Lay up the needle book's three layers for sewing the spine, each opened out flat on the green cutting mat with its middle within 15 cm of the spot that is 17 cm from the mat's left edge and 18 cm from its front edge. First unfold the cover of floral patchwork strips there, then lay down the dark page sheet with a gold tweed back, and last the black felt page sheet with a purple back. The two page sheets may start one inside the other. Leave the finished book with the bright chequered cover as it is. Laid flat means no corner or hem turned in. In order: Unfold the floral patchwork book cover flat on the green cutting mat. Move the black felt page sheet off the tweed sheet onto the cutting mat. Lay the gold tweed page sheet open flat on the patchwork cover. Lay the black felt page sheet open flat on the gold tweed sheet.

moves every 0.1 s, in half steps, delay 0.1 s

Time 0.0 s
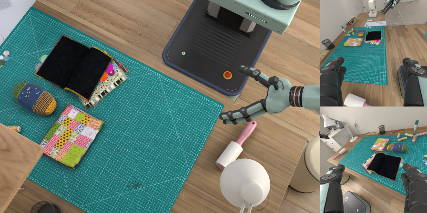C570 R427783458520554418408538502152t500408677i515590678m485590678e479690533 L569777356422557526535506593152t500592677i515409678m485409678e653689407

hold
R507506489503504500500t500504500i500497500m500497500 Lt500496500i500504500m500504500
R517516470508508501500t500507500i500493500m500493500 Lt500493500i500508500m500508500
R530528449515514503500t500510500i500490500m500490500 Lt500490500i500510500m500510500
R540538430521520506500t500510500i500489500m500489500 Lt500489500i500510500m500510500
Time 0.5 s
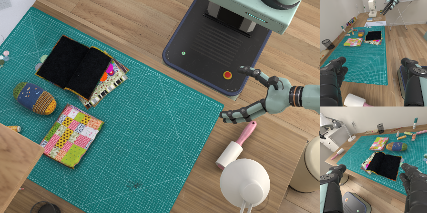C570 R429785453517557420408538507149t500414677i515585679m485585679e481689532 L569777356422557526535506593148t500587677i515416678m485416678e653689407

R547542422524522506500t500509500i500490500m500490500 Lt500491500i500510500m500510500
R548544420524524506500t500507500i500490500m500490500 Lt500493500i500511500m500511500
R545544423522524505500t500506499i500490499m500490499 Lt500494500i500511500m500511500
R542540428522522505500t500506499i500490499m500490499 Lt500494500i500511500m500511500
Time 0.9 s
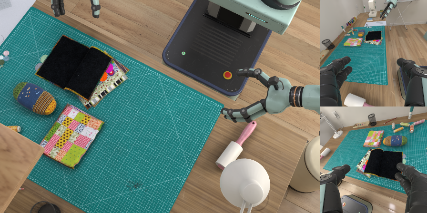C570 R438795437503569428409532527125t500425677i515572679m485572679e486685527 L569777356422557526535506593124t500575677i515429678m485429678e653689407

R539536431521520506500t500506500i500489500m500489500 Lt500494500i500511500m500511500
R534532440517516504500t500507500i500489500m500489500 Lt500493500i500511500m500511500
R527526454514512504500t500508500i500489500m500489500 Lt500492500i500511500m500511500
R522522464511510504500t500509500i500489500m500489500e502502462 Lt500491500i500504500m500504500
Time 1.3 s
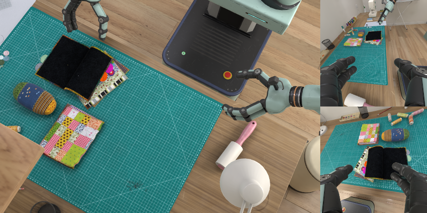C570 R445802424493578438413525542104t500432677i515559678m485559678e487684518 L569777356422557526535506593103t500568677i515442678m485442678e653689407

R520518465510510502500t500509500i500495500m500495500e505502459 Lt500491500i500505500m500505500
R520520465510510502500t500509500i500495500m500495500e511500451 Lt500491500i500504500m500504500
R520520462510510502500t500509500i500496500m500496500e520498439 Lt500491500
R520520462510510502500t500509500e526498434 Lt500495500i500506500m500506500
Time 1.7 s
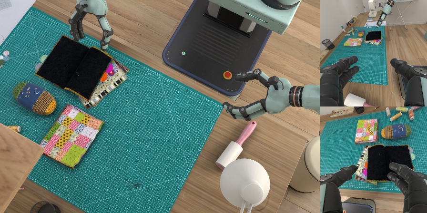C570 R449807417487582445416520550085t500443677i515551678m485551678e488684509 L569777356422557526535506593086t500557677i515448678m485448678e653689407

R520520465510510502500t500506500i500492500m500492500 Lt500503500i500501500m500501500
R519520466510508502500t500501500i500499500m500499500 Lt500502500
R520518465510508502500t500501500 Lt500500499i500499500m500499500
R522522461510510502500 Lt500496500
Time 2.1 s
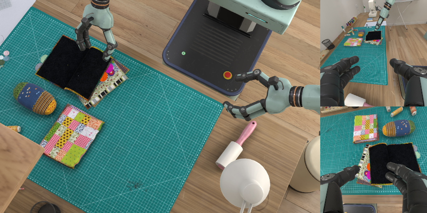C570 R453811409483586451419516556074t500449677i515546678m485546678e494684495 L569777356422557526535506593083t500556677i515450678m485450678e653689407

R525526453511512504500e559512411
R527530448511512504500 Lt500498500
R530530446512512505500
R535534439514516504500e589536391
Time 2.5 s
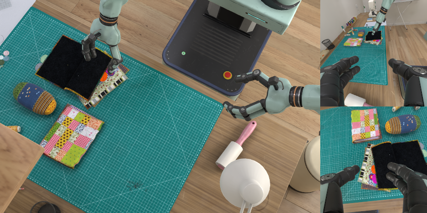C570 R458817400478589460424510564075t500450677i515548678m485548678e505687477 L569777356422557526535506593080t500552677i515450678m485450678e653689407

R537536432517516504500e593548393
R532534442514514504500e580548412
R522524458511510504500
R512512480
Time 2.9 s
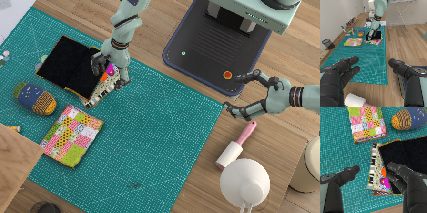C570 R464824387473592472430501572075t500450677i515548678m485548678e522695456 L569777356422557526535506593079t500552677i515450678m485450678e653689407

hold
R500502500
hold
hold
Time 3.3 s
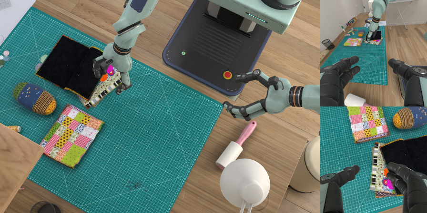C570 R465825386472592473431500573075t500450677i515548678m485548678e526698452 L569777356422557526535506593079t500552677i515450678m485450678e653689407

R495518488501498502500t500503500i500497500m500497500 Lt500497500i500503500m500503500
R488536476504496505500t500507500i500493500m500493500 Lt500493500i500507500m500507500
R484546472504496505500t500510500i500490500m500490500 Lt500490500i500510500m500510500
R488542476504496505500t500506500i500495500m500495500 Lt500489500i500511500m500511500
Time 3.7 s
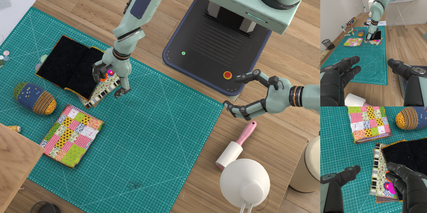C570 R464830383470592475430497571067t500454677i515544678m485544678e526702449 L569777356422557526535506593072t500548677i515454678m485454678e653689407

R493534485t500508498i500494499m500494499 Lt500497500i500502500m500502500
R498530491t500501500i500499500m500499500 Lt500488497i500510498m500510498
R499528496t500503500i500496500m500496500 Lt500498500i500503500m500503500
R499526498t500508499i500493499m500493499 Lt500497500i500503500m500503500
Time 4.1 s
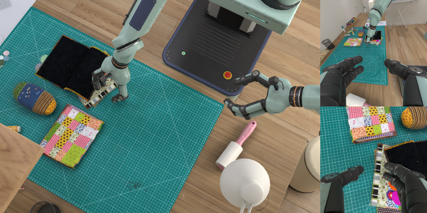C570 R462837380469592476429495570055t500461676i515538678m485538678e525709443 L569777356422557526535506593052t500537676i515463678m485463678e653689407

R498516501t500501500i500499500m500499500 Lt500489498i500509498m500509498
Rt500503500i500498500m500498500 Lt500500501i500501500m500501500
Rt500497501i500501501m500500501 Li500499500m500499500
hold
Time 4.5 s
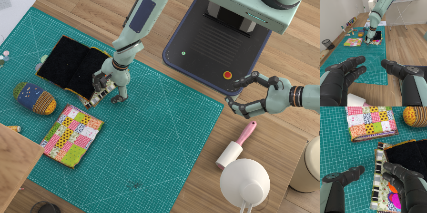C570 R462839380469592476429495570048t500465676i515535678m485536677e525711442 L569777356422557526535506593042t500533676i515468677m485468677e653689407

Rm500499501
R509506495 Lt500495500i500504501m500504501
R524506488m500499502 Lt500491499i500508500m500508500
R536506480 Lt500488499i500511500m500511500
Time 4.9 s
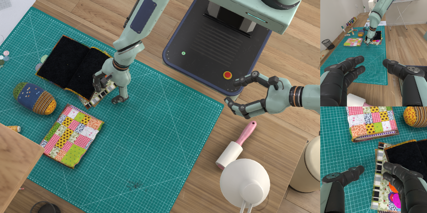C570 R463839379469592476429494570052t500463677i515535678m485539678e526711442 L569777356422557526535506593046t500535677i515466678m485466678e653689407

R543506480m500494500 Lt500492500i500511500m500511500
R544508478m500490499 Li500505500m500505500
R546508477m500488499 Lt500496500i500505500m500505500
R544508478m500487498 Lt500494498i500504499m500504499
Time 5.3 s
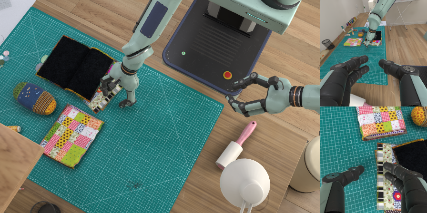C570 R470839375468592476429494570054t500463677i515535678m485543679e532713440 L569777356422557526535506593025t500525677i515477678m485477678e653689407

R540508479m500486498 Lt500499500i500501500m500501500
R530498486m500485498 Lt500497499i500502499m500502499
R515482493m500487498 Lt500493498i500506498m500506498
R495472507m500490498 Lt500499500i500501500m500501500
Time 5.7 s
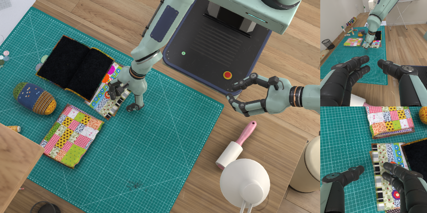C570 R477839371469592476429494570048t500463677i515535678m485532678e539714438 L569777356422557526535506593019t500521676i515480677m485480677e653689407

R474472522m500503500 Lt500497500i500503500m500503500
R465480530m500507501 Lt500505502i500497502m500497502
R465488530m500508501 L500500500
R475494521
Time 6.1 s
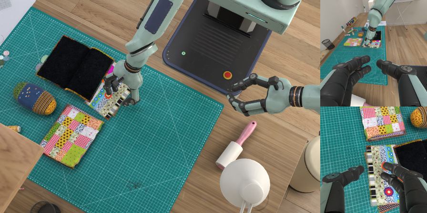C570 R472834376469592475429495570048t500463677i515535678m485532678e536709442 L569777356422557526535506593016t500520676i515481678m485481678e653689407

R488498510 Lt500501500
L500500500i500499500m500499500
R500500500
hold
R500500500501498502500
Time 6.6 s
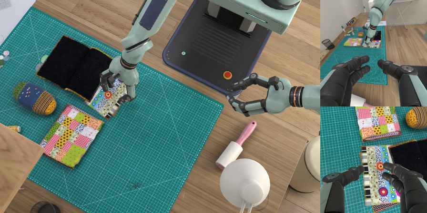C570 R470833378469592475429495570050t500463677i515535678m485535678e532707443 L569777356422557526535506593019t500522676i515480678m485480678e653689407

R494506502503492503500
R490512503503486503500
R487518506504482505500
R487520506504482505500
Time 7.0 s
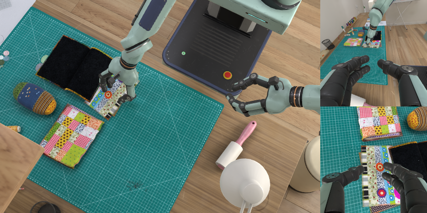C570 R469835378469592475426493566050t500463677i515535678m485535678e531708443 L569777356422557526535506593020t500522676i515479678m485479678e653689407

R491526505503486503500
R494526502501492502500
R498518501
hold
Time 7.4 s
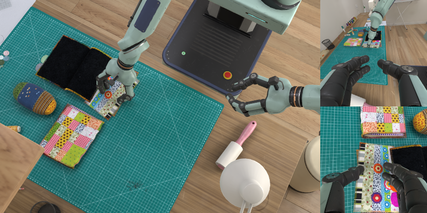C570 R467839379470592474419490558050t500463676i515535678m485535678e526710443 L569777356422557526535506593020t500522676i515479678m485479678e653689407

hold
hold
R497506503t500502500i500496500m500497500
R497504503t500504500i500495500m500495500
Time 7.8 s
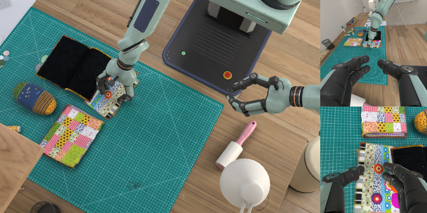C570 R467840379470592473419490558049t500464676i515535678m485535678e526710443 L569777356422557526535506593020t500522676i515479678m485479678e653689407

R495504504503502503500i500495500
Rt500506500i500495500m500495500
Rt500499500i500495500m500495500
R495506504503500503500t500499500i500495500m500495500
